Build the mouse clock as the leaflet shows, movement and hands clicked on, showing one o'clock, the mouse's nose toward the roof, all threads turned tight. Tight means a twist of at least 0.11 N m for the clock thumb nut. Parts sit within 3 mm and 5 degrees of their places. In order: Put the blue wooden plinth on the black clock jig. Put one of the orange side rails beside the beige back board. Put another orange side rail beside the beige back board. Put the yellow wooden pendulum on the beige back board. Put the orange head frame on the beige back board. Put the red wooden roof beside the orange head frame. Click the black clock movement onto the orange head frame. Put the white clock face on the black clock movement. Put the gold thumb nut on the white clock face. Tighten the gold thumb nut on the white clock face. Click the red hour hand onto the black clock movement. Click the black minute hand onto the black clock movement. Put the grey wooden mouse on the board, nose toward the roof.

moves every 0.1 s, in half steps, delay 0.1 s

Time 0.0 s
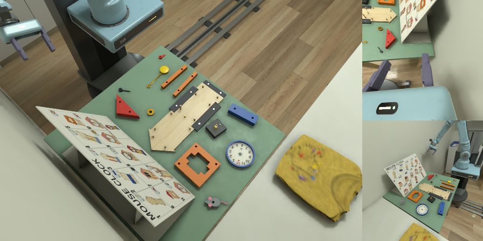C563 R392653373550551430436467430072e403569454

hold
R508492500
R519480498
R546486497502498499500
R578506494505496497500
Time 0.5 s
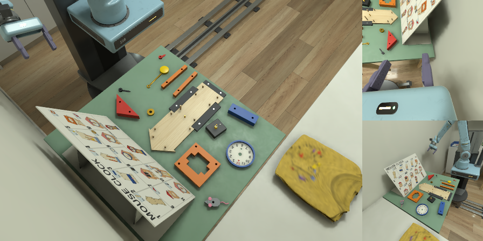C563 R395651372550551430436467430072e405568456

R597524491507496498500
R599528491507498498500
R601526492507498498500
R601526492507496498500
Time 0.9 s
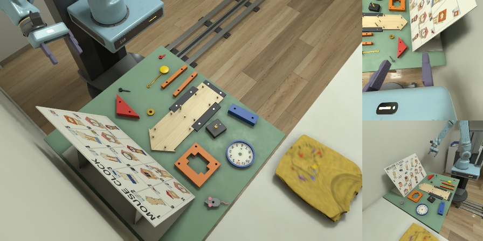C563 R416656371552554434437472427072e411567455

R601528492507496498500
R601528492505496497500
R598526493505498497500
R601528492507496498500
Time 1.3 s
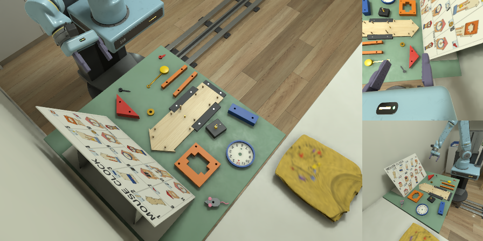C563 R438662369555555438439476425072e416568451

R598528493506496499500
R601528492506496499500
R603526492505498497500
R599526491505498497500
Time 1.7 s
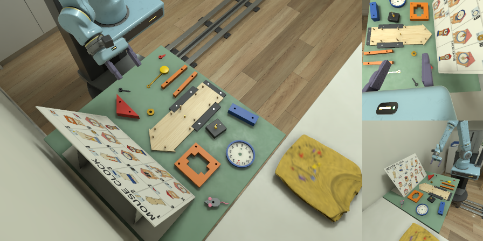C563 R460668367557558442441481422072e423570445

R599528491507496498500e536520462
R601528492507496498500e539522460
R597528493507498498500
R601528492507498498500
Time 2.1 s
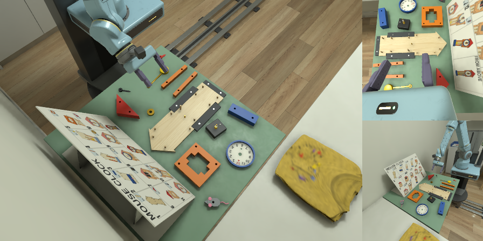C563 R482674365559560446442485420072e432575436

R601530492504496499500
R598528493504496499500
R599530491507498498500
R597530491507498498500
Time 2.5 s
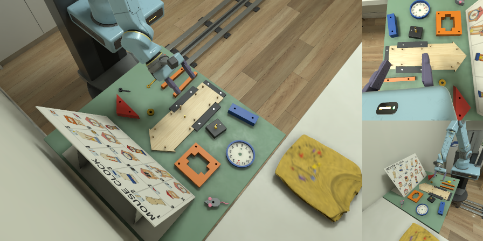C563 R504681364561561450444490418072e444581429

R599530491507498498500
R601530492505496497500e554542472
R599532491505496497500e552546474
R595532491506498499500e553548476
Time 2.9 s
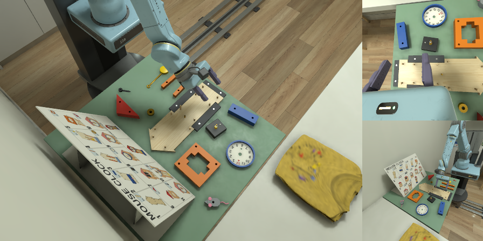C563 R525688362563563454445495417072e457589423

R597534493506498499500e560550484
R590536493505498497500e559552486
R571534495504498499500e547546487
R548528495504498499500e532536487
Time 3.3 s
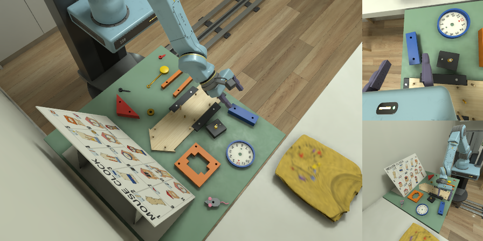C563 R546696360564564458446499416072e469600419

R528518497e518524492
R511510499e507510498
Re500502498
hold
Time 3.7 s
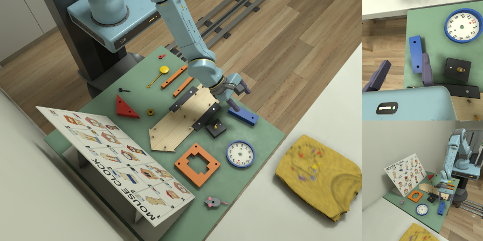C563 R551699360565564459447500415072e474606417

R500500500
hold
hold
R502502499500500500469
R512520495
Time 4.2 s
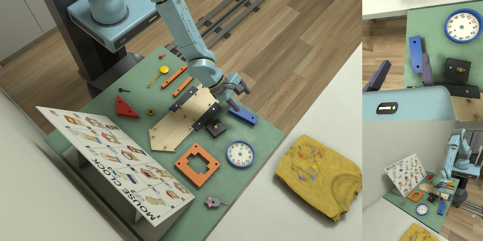C563 R551699360565564459447500415072e474606417

R521538491
R525548490
R521546491498502500500
R512538495
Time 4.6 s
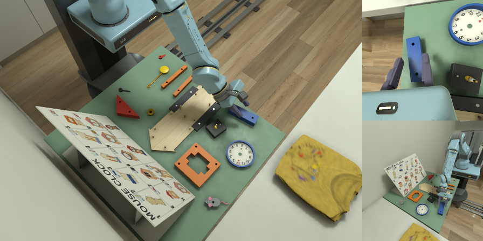C563 R555707358565564459447500415041e478612415

R504528499500500500500
R500514500
hold
hold
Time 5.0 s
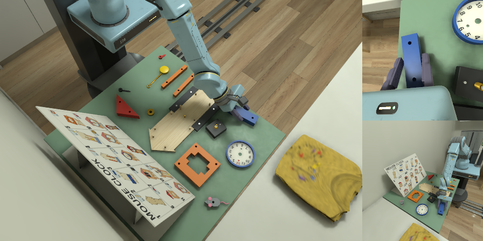C563 R556712358565564459446500416041e482617414

hold
R500500502500500500460
R501500502
R503500503
R501500502
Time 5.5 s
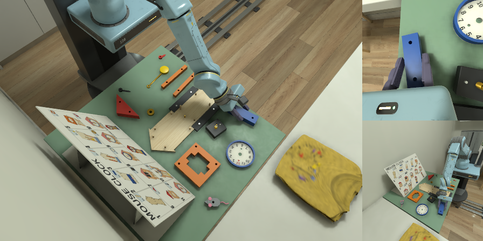C563 R556712358565564459447500416034e482617415

hold
hold
hold
R492476506500502500500
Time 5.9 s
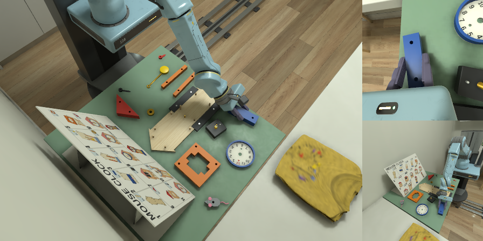C563 R556712358565564459446500416032e483617415

R482456516500504500500
R458452535500506500500e502438552
R438466551500510500500
R427474560500514500500e512440575
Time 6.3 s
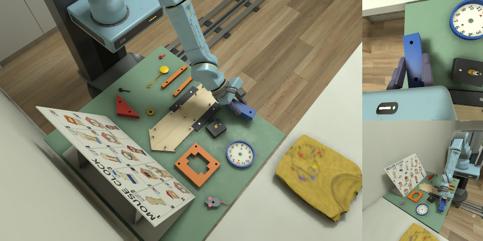C563 R552705362564564457444500417032e482608421

R424484559500514500500e513450573
R428492558500512500500e509460562
R433496554502512500500e514472559
R446502542502510500500
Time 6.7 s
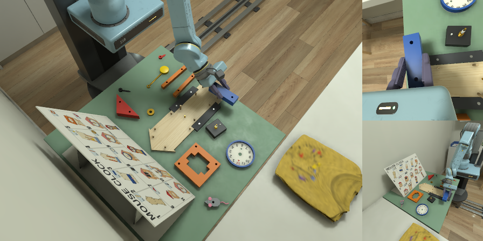C563 R536701375560564451437500422032e484597436

R466508529500506500500
R483508512
R495504503500502500500
R500502500
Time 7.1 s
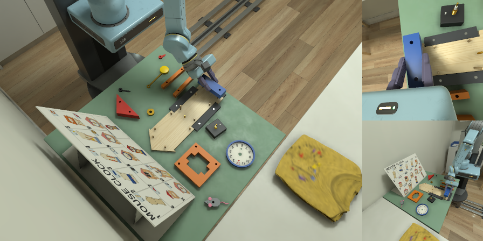C563 R527701382557564449433500426032e486595442

hold
hold
hold
hold
R498512500
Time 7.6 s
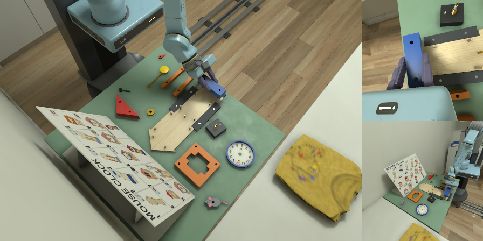C563 R527702382557564448433500426032e486595442

R498524500
R498526500500500502500
R500522500
R500522502
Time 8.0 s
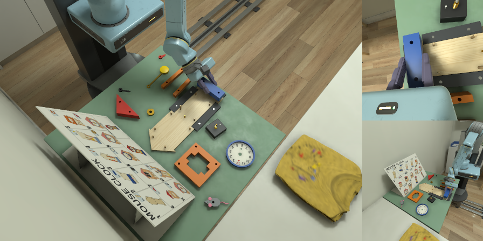C563 R527706381556565448433500426032e488598441

R500520500
R500512500
hold
hold
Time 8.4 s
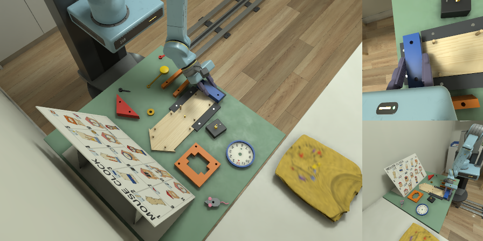C563 R527709381556564448433500426032e491601440

R498500500502500500510
R497500497502500500507
hold
hold
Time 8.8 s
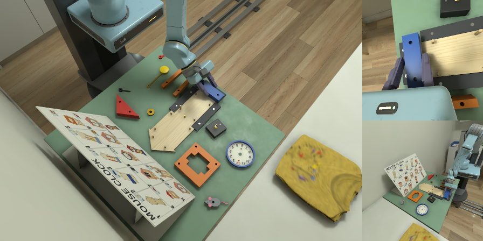C563 R527709381556565449433500426040e490601439

hold
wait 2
R498474500500498500500
R495454503500492500500
R486460515501474502500
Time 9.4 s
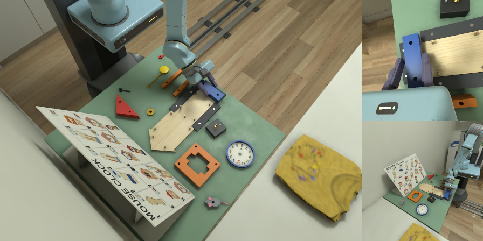C563 R527707381557565449433500426040e489599440

R478480523503456505500
R470490528503446505500
R470494530501442504500
R470498532501442504500
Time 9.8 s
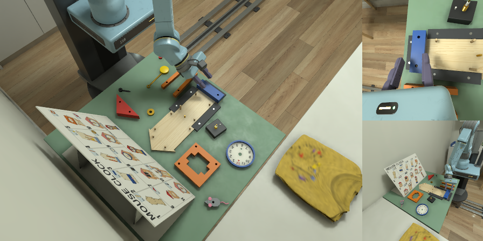C563 R522701385567567467456500410040e476592434

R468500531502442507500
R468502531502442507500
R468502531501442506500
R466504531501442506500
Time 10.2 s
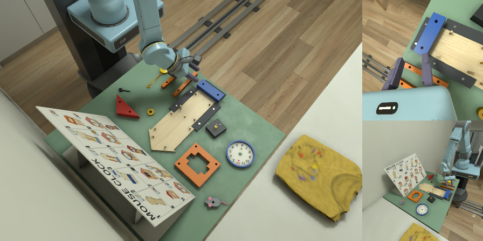C563 R516701392572570498497499400040e465591426

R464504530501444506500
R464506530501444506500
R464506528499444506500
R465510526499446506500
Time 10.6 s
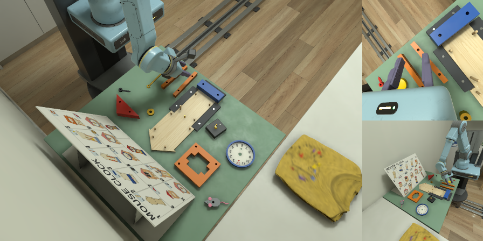C563 R508701398563573526538500408040e460592422

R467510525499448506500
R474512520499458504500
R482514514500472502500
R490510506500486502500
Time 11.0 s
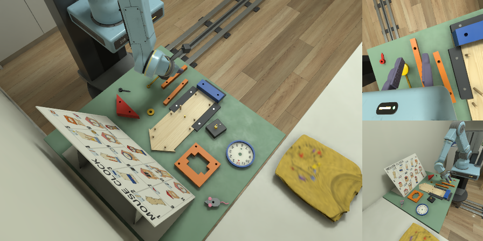C563 R501703404548575545569500428040e460594419

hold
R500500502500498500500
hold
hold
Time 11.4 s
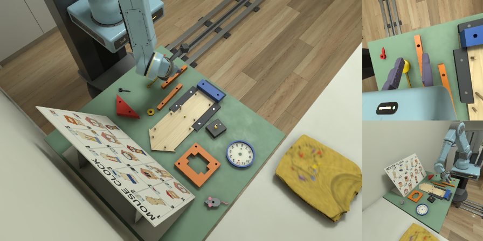C563 R500704404544576548574500432040e460595419

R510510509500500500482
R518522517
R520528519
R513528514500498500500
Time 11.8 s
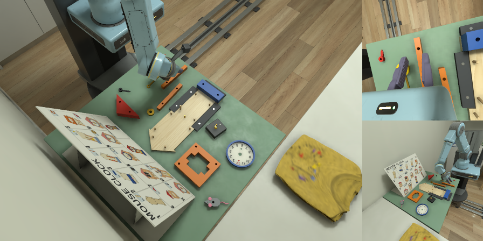C563 R502707406544576548574500432025e462596418

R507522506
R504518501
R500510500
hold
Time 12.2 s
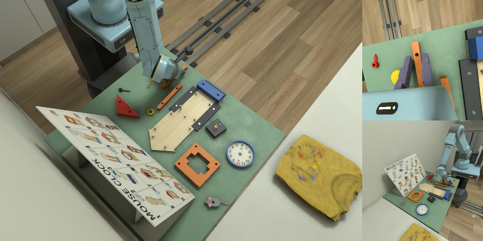C563 R504712408544576549574500433022e465600416

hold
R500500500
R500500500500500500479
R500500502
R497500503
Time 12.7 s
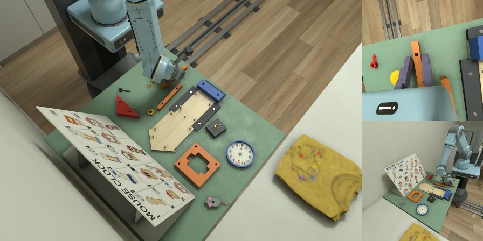C563 R504712408544576549574500433019e465600416

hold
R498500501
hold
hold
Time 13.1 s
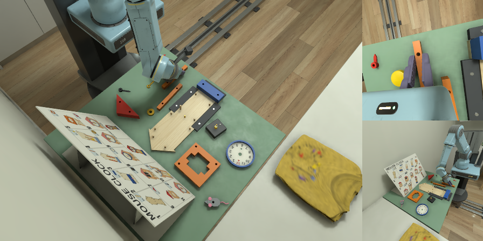C563 R504712409544576549574500433013e464600416

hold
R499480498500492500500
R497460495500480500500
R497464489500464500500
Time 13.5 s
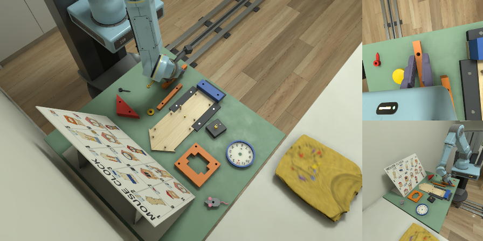C563 R503709408542576551577500437013e464599417

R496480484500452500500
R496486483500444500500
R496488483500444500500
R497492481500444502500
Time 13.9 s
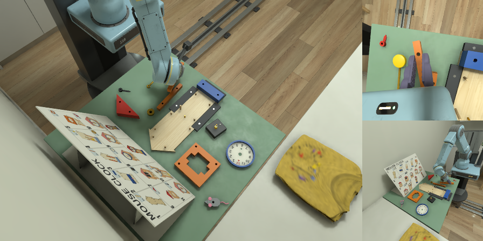C563 R502704405521576562595499468013e465599417

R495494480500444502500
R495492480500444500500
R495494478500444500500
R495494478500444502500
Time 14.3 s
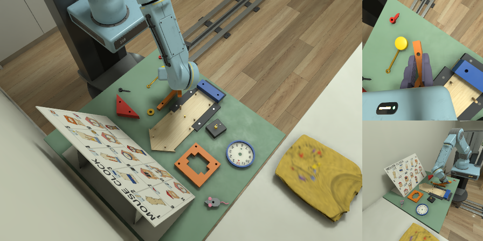C563 R501702401493576565599500511013e469605414

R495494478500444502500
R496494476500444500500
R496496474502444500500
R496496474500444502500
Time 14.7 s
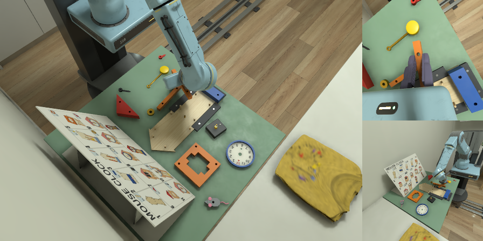C563 R500701396467576556586500551013e474609414

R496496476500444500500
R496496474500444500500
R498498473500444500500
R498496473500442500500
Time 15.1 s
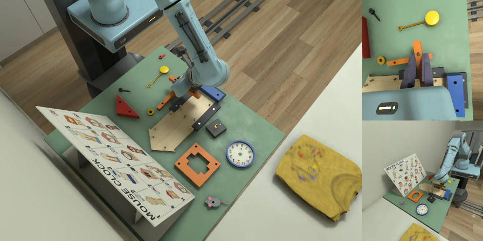C563 R499700390447575538558500582013e479612416

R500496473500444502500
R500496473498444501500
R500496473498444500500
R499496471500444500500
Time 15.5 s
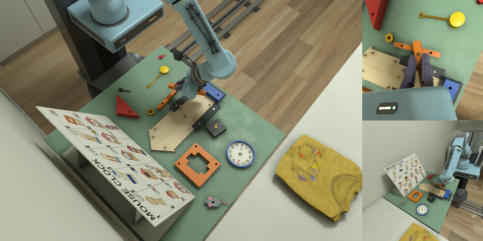C563 R499700384435575512518500598013e483611420

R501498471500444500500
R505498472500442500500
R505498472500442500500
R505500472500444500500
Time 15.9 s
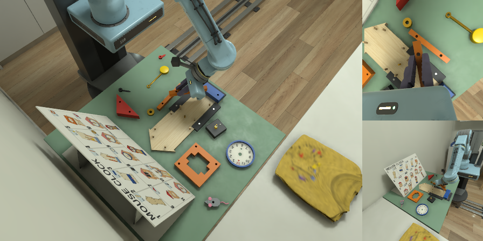C563 R500699378436575484476500597013e483607423

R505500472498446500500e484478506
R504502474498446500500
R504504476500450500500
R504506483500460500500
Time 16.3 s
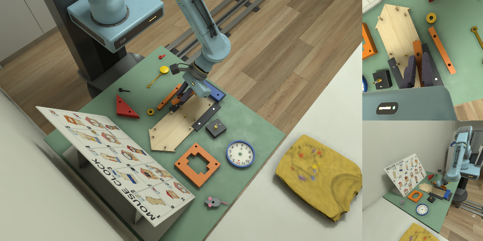C563 R500700372448575460439500579013e480602425

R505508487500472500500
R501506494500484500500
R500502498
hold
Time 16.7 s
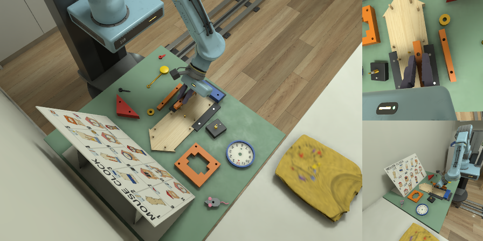C563 R501701370456575451426500567013e479601426

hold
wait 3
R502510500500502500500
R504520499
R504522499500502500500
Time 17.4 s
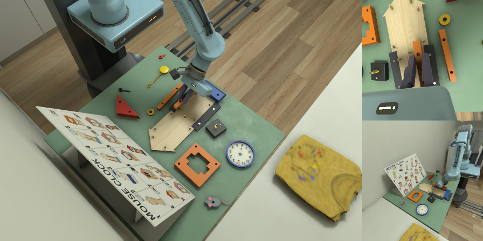C563 R501702370456575451426500567013e479601426

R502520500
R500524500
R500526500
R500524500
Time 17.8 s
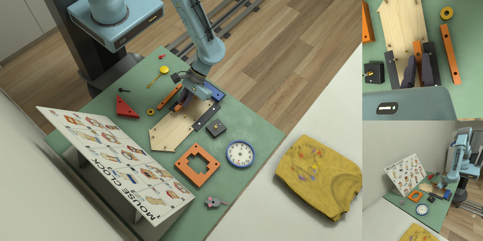C563 R502707370455575452427500568013e481605424

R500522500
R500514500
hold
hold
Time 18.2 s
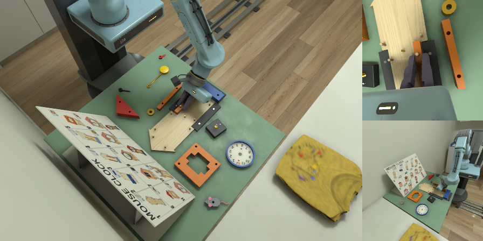C563 R502710370455575451427500568013e483607423

R498502501502500500510
R497500503502500500508
hold
R498498501
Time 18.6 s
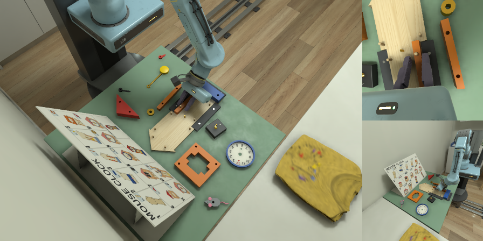C563 R502710370455575452426499568021e483607424

hold
hold
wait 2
R498472500
R490448500
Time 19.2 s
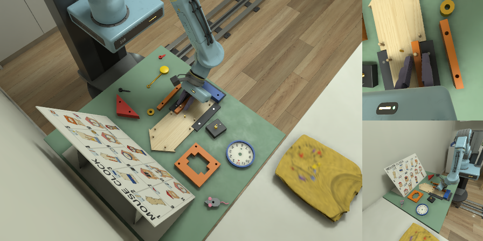C563 R501710370455575452427499568021e483607424

R459440498498498501500
R430452493495494503500
R412476491495492503500
R413500493497492503500e460476496
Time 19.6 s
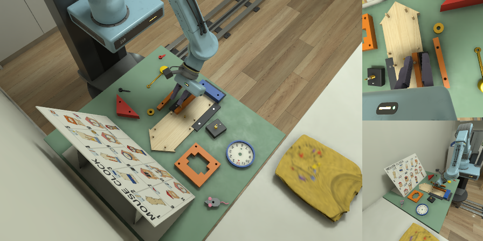C563 R493699370455574450425500566021e476597427

R437522495497496503500
R466528498498498501500
R488522499
hold
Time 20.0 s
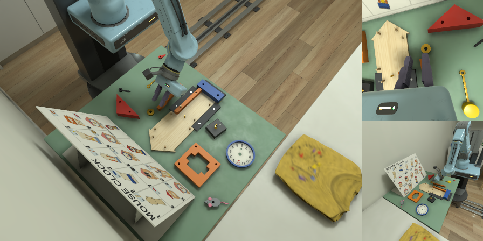C563 R479702368456572446423500563021e471595426

hold
R500500500
B500501500
B500508500
B500521500
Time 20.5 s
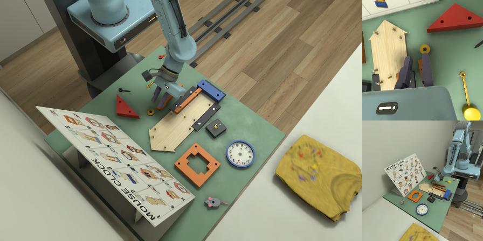C563 R479703368456572446423500563021e471595426

B500536500
B500548500
B500555500
B500556500
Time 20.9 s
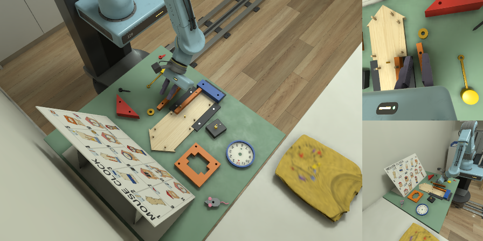C563 R488703379456572446423500563021e480595436

B500554500
B500547500
B500535500
B500521500
